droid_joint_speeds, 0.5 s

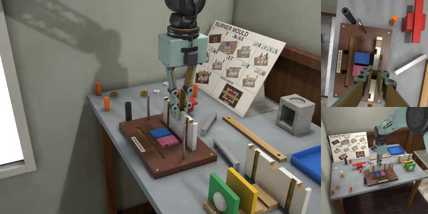R joints -3 57 68 0 56 -87, 1006 58 105, -1 0 -100, 100 1 -1, 13. Torso joints 123. Base. Camera 580 -729 571, 37 81 -45, 91 -41 0

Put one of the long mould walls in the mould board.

[0.00, 0.02, 0.00, 0.00, -0.02, 0.00, 1.00, 0.000, 0.000, 0.000, 0.000]
